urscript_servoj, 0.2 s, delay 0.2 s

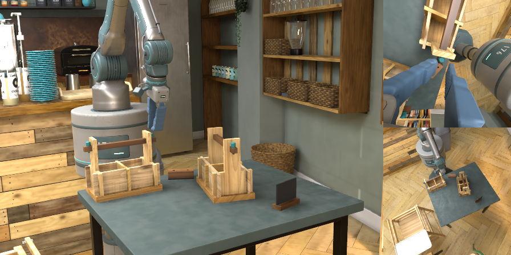R joints -26 27 118 0 50 -88, 393 179 204, -23 -11 -97, -88 -39 26, 23. Torso joints 259. Base. Camera 1869 233 481, -98 5 -19, 6 100 -3
servoj([-0.4581, 0.4675, 2.0630, 0.0022, 0.8696, -1.5364])
rq_move(191)
set_torso([0.259])
set_base([0.000, 0.000, 0.0000])

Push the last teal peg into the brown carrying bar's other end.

servoj([-0.4684, 0.2861, 2.1140, 0.0055, 1.0018, -1.5285])
